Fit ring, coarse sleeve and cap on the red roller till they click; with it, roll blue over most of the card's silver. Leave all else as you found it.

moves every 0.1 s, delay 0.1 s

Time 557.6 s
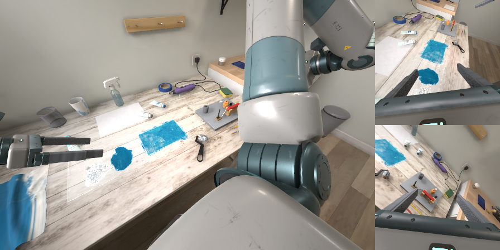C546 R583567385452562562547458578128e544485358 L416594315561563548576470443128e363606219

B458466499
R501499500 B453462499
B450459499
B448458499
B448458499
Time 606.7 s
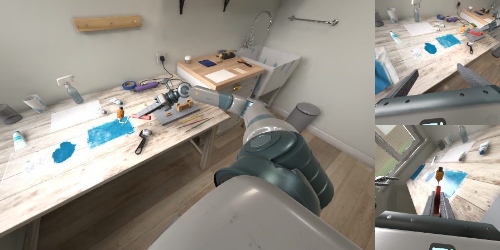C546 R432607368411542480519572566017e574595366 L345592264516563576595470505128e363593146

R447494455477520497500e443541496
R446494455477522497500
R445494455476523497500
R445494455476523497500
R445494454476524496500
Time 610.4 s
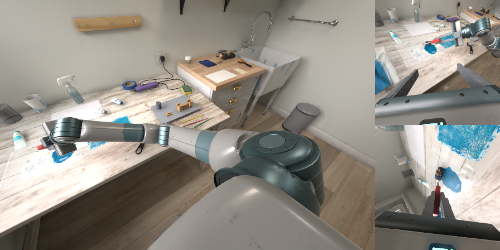C546 R350614328420557518538572442017e478612340 L346592264516563576595470505128e364593146

R538502443e503517486
R524501465
R503501496
R482501528
R469501548e493480513
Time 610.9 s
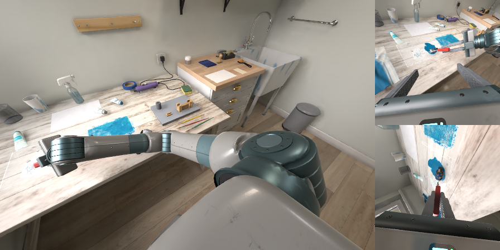C546 R358614314420557518538572442017e478615338 L345592265516563576595470505128e364593147

R464501556e491476514
R465502555e489476512
R480501534
R501501503
R522502472
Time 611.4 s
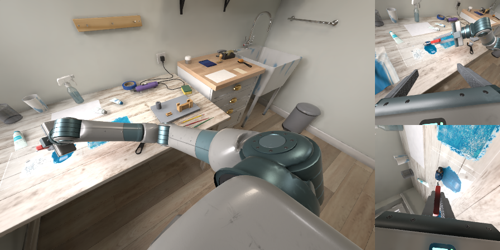C546 R346614332420557517539572442017e476608342 L346592264516563576595470505128e364593146

R535502451e506519488
R539502443e506520486
R538501444e504518485
R524501465e501511490
R503501496e498500499
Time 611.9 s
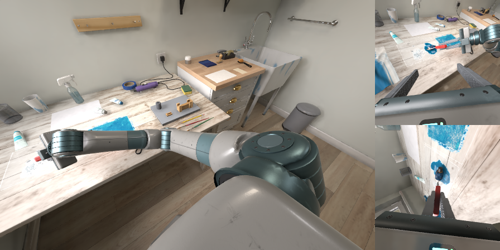C546 R358614315420557518538572442017e479616338 L346592264516563576595470505128e364593147

R482501527e496489508
R469501548e494481512
R464501556e491477512
R465501556e489477510
R480501534e492486505
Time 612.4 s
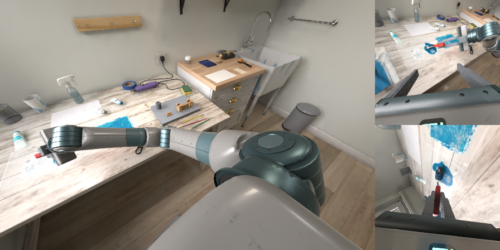C546 R350614326420557517539572442017e477610342 L345592264516563576595470505128e364593146

R501501503e498499500
R522502471e504512493
R535502451e506519489
R539501444e506521486
R538501444e504519485
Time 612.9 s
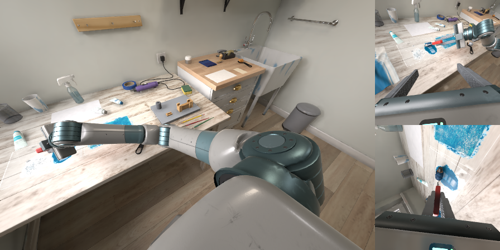C546 R353614323420557518538572442017e478613340 L346592264516563576595470505128e364593146

R524501466
R503501496
R482501528
R469501548e493480512
R464501556e491477513
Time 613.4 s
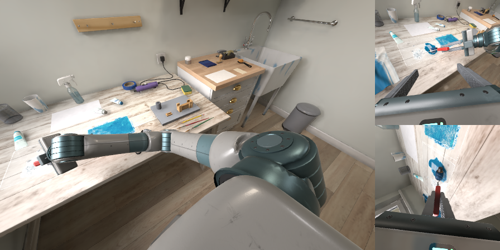C546 R356614317420557518538572442017e478614339 L345592265516563576595470505128e364593147

R465501555e489475512
R479501534
R500501503
R521501472
R535501451e506519489
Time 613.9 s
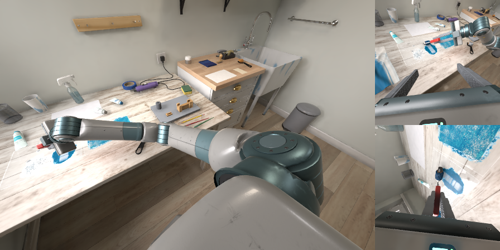C546 R348614331420557518538572442017e477609341 L346592264516563576595470505128e364593146

R539501444e506520487
R538501445e504518486
R524501466
R503501496
R482501528
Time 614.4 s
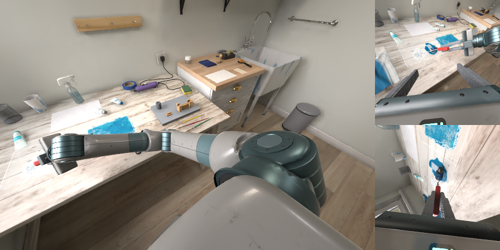C546 R360614313420557518538572442017e479616338 L346592264516563576595470505128e364593147

R468501548e493480513
R464501556e491477514
R465501555e489476512
R480501535
R501501504
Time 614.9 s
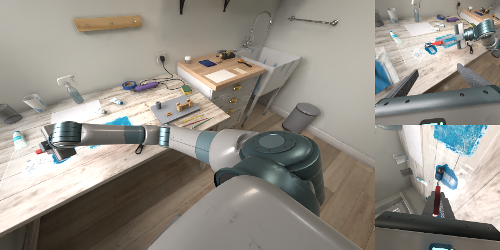C546 R348614330420557517539572442017e476608342 L345592264516563576595470505128e364593146

R521501472
R534501452e506518488
R539501444e505519486
R538501444e504518486
R530493456
